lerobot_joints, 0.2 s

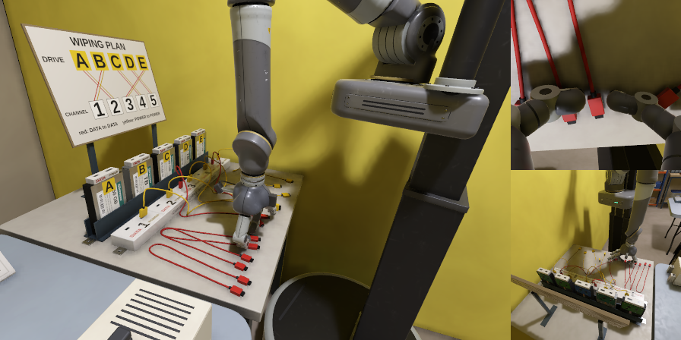R joints -54 63 1 123 46 -6 85, 273 281 8, 2 -6 -100, 27 -96 6, 20, tips 0 -22 157, 30 125 157, 0 21 160, -30 125 157. Torso joints 864. Base. Camera -54 755 454, 52 -76 -39, -80 -59 8
{"j1.pos": -53.6, "j2.pos": 63.1, "j3.pos": 1.2, "j4.pos": 122.7, "j5.pos": 46.3, "j6.pos": -6.2, "j7.pos": 85.4, "grip.pos": 13, "thumb_x.pos": 0.0, "thumb_y.pos": -22.4, "thumb_z.pos": 157.2, "index_x.pos": 30.3, "index_y.pos": 124.7, "index_z.pos": 156.6, "middle_x.pos": 0.0, "middle_y.pos": 21.0, "middle_z.pos": 160.1, "ring_x.pos": -30.3, "ring_y.pos": 124.6, "ring_z.pos": 156.7, "t1.pos": 864.4, "forward.pos": 0.0, "left.pos": 0.0, "turn_left.pos": 0.0}

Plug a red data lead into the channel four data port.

{"j1.pos": -53.7, "j2.pos": 63.3, "j3.pos": 1.6, "j4.pos": 123.1, "j5.pos": 46.5, "j6.pos": -7.0, "j7.pos": 85.7, "grip.pos": 14, "thumb_x.pos": 0.0, "thumb_y.pos": -23.7, "thumb_z.pos": 158.5, "index_x.pos": 30.3, "index_y.pos": 125.2, "index_z.pos": 156.4, "middle_x.pos": 0.0, "middle_y.pos": 21.2, "middle_z.pos": 160.1, "ring_x.pos": -30.3, "ring_y.pos": 124.3, "ring_z.pos": 157.2, "t1.pos": 864.3, "forward.pos": 0.0, "left.pos": 0.0, "turn_left.pos": 0.0}
